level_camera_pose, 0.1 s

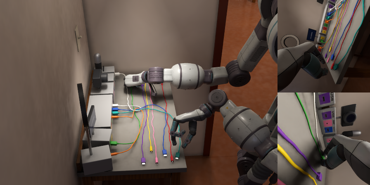R -83 1068 1629, -12 66 74, -99 -13 -4, 1, tips 17 43 153, 24 75 155, 9 54 84. L 143 1007 1054, -29 77 -58, 95 14 -28, 9, tips 21 -37 153, 23 -79 155, 9 -55 93. Base. Camera 1084, -2 57 82, 100 4 0
R479767657488566574401487496001t500500500i500500500m500500500 L536752514471577442595514472009t500500500i500500500m500500500 B500500500

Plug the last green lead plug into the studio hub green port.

R479768657488566574401487496000t506514496i502484495m500500497 Lt500499500
